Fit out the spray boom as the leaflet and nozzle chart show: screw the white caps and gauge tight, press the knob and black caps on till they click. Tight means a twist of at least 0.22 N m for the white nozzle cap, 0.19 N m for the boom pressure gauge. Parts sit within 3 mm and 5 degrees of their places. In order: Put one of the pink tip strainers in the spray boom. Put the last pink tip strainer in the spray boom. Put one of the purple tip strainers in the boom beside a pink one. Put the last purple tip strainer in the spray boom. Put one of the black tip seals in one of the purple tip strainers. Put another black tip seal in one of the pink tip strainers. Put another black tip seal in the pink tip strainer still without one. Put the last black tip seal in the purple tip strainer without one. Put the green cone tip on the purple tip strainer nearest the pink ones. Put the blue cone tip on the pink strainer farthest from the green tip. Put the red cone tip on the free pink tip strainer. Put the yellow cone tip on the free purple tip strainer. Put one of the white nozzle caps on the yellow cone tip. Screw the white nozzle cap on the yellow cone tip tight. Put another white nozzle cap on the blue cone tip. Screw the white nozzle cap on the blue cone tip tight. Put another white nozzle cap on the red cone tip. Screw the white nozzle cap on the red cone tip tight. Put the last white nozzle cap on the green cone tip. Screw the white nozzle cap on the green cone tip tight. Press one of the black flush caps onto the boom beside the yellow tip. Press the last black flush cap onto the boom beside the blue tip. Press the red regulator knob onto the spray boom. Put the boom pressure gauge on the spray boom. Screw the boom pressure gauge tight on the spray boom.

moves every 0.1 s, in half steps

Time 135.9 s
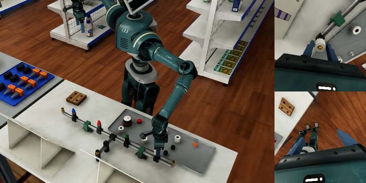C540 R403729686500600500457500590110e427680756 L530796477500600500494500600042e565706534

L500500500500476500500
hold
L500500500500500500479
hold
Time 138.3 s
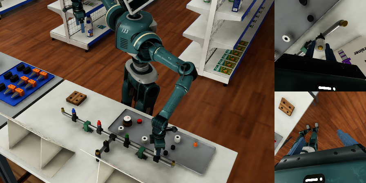C540 R403729686500600500457500590110e427681756 L530796477499600500502500400033e566708534

L504500501499608498500
L504500501499608498500
L504500501499608498500e502506499
L504500501499608498500
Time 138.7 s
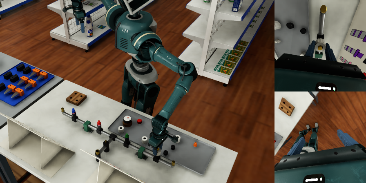C540 R403729686500600500457500590110e427680756 L530796478500600500430500428033e566709534

L504500499500608500500
L504500499500608500500
L504500499500608500500e502504501
L504500499500608500500
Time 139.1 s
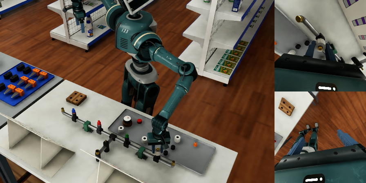C540 R403729686500600500457500590110e427681757 L530796478500600500400500490033e566709534

L502500499500602500500
L502500499500564500500
L502500499500524500515
L502500499500504500509
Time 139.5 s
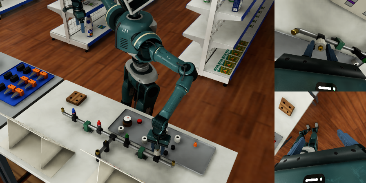C540 R403729686500600500457500590110e427681756 L530797478500600500408500539042e566709534

hold
hold
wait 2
L500500500500456500500
L500500500500410500500e502502501
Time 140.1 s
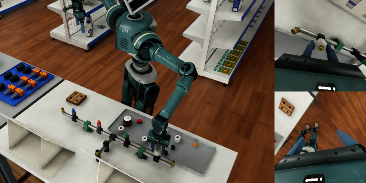C540 R403729686500600500457500590110e427681756 L531797478500600500404500526042e566709534

L500500500500394500500
L500500500500392500500
L500500500500392500500
L498500501500392500500e502502501
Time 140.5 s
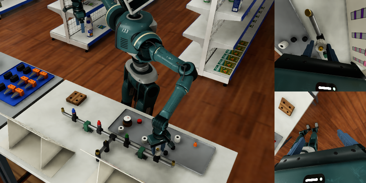C540 R403729686500600500457500590110e427680756 L531796477500600500414500450042e566708534

L498500501500392500500
L500500500500392500500
L502500499499392498500
L500500500500392500500
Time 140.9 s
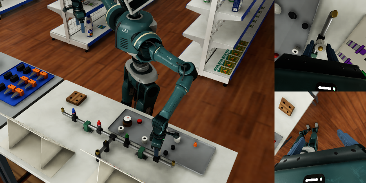C540 R403729686500600500457500590110e427680757 L530796477500600500476500403042e566708534

L500500500500392500500e502504501
L500500500498392501500
L500500500498392501500
L500500500500392500500
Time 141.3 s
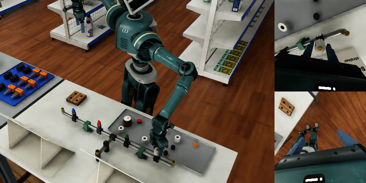C540 R403729686500600500457500590110e427681756 L530797478500600500553500415042e566708534

L500500500500392500500
L500500500500392500500e502502501
L500500500500392500500
L500500500500392500500
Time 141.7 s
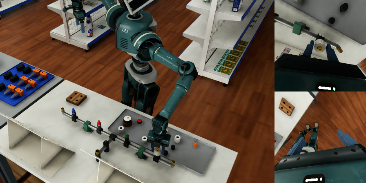C540 R403729686500600500457500590110e427680756 L530796477500600500598500479042e566708534

L500500500500392500500
L498500501500392500500
L500500500500392500500e500500500
L500500500500392500500
